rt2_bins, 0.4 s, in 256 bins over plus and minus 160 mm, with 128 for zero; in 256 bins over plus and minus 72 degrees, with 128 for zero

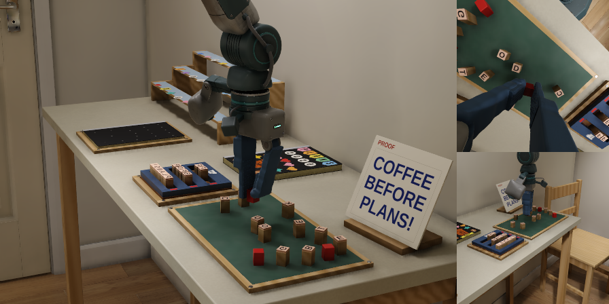R 624 -70 57, 0 0 -100, -3 100 0, 15. Camera -233 -922 502, 66 69 -30, 73 -69 0

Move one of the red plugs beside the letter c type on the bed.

0 130 144 110 128 128 139 221
